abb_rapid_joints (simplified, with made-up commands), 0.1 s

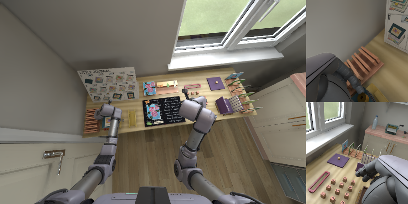R joints 4 -11 138 138 102 -118, 455 -232 1152, 42 8 -90, 18 -98 0, 96, tips 15 -12 123, 26 105 124, 5 106 125, -16 106 122, -40 102 103. L joints 6 4 76 -33 -83 93, 429 407 888, 0 0 -100, -2 -100 0, 4, tips 15 -32 124, 21 -58 125, 5 -43 72, -11 -40 64, -27 -38 58. Torso joints 715. Base. Camera 216 0 1722, 37 0 -93, 1 -100 0
T_ROB_R: MoveAbsJ [3.6,-10.5,137.5,137.9,101.7,-118.0], v10, fine, tool0;
T_ROB_R: g_MoveTo 96.0;
T_ROB_R: Set_thumb [15.0,-12.0,123.1];
T_ROB_R: Set_index [25.9,105.4,124.4];
T_ROB_R: Set_middle [5.0,106.3,125.3];
T_ROB_R: Set_ring [-16.1,106.2,121.7];
T_ROB_R: Set_little [-39.7,102.0,103.2];
T_ROB_L: MoveAbsJ [6.0,4.0,76.1,-33.1,-82.5,92.9], v10, fine, tool0;
T_ROB_L: g_MoveTo 3.7;
T_ROB_L: Set_thumb [14.5,-31.9,123.5];
T_ROB_L: Set_index [21.4,-58.0,124.6];
T_ROB_L: Set_middle [5.0,-43.3,71.8];
T_ROB_L: Set_ring [-11.4,-40.4,63.7];
T_ROB_L: Set_little [-27.1,-37.5,57.6];
Set_torso [714.8];
Set_base [0.0,0.0,0.0];

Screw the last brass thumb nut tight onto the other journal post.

T_ROB_R: MoveAbsJ [3.5,-10.6,137.5,137.9,101.6,-118.0], v10, fine, tool0;
T_ROB_L: MoveAbsJ [-0.3,6.2,83.2,-29.5,-70.7,76.0], v300, fine, tool0;
T_ROB_L: g_MoveTo 0.0;
T_ROB_L: Set_thumb [16.1,-43.7,120.0];
T_ROB_L: Set_index [20.4,-46.8,120.1];
T_ROB_L: Set_middle [5.0,-43.3,68.9];
T_ROB_L: Set_ring [-11.4,-40.4,60.8];
T_ROB_L: Set_little [-27.0,-37.5,56.0];
Set_base [0.0,-0.1,0.0];
